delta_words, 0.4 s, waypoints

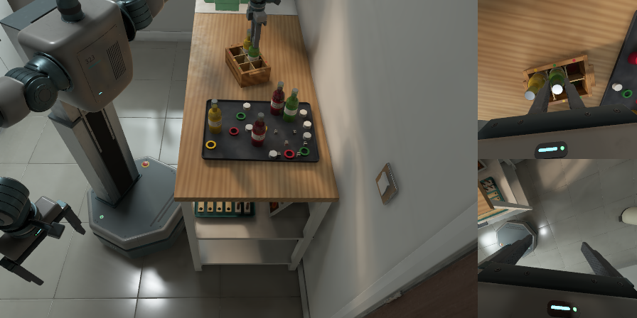R -403 790 289, 0 100 0, -45 0 -90, 128. L 108 920 1364, 0 100 -1, 28 0 -96, 36. Base. Camera 1941, 3 80 59, 100 -4 0

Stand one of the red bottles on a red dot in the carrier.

R right 0 tipaway 0 L right 1 up 32 near 1 B500500500
